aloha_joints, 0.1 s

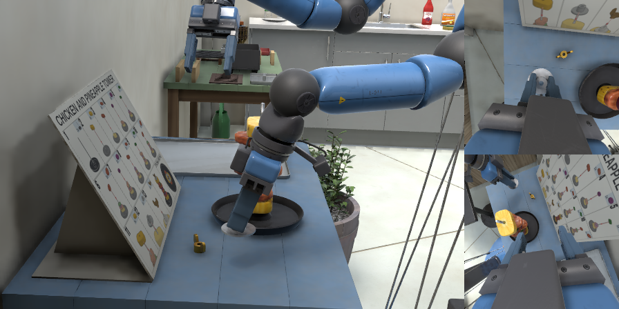R joints -12 35 78 28 -94 -52, 652 16 290, 17 51 -84, 95 -32 0, 69. L joints 15 23 66 10 -72 -31, 630 320 91, 33 -9 -94, -26 -97 0, 23. Torso joints 800. Base. Camera 778 1197 474, -14 -94 -30, -99 14 3
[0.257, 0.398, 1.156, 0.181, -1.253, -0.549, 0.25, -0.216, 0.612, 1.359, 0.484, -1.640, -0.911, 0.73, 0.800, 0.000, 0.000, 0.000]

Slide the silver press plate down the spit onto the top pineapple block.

[0.250, 0.389, 1.187, 0.178, -1.272, -0.538, 0.16, -0.215, 0.611, 1.361, 0.484, -1.641, -0.911, 0.73, 0.800, 0.000, 0.000, 0.000]
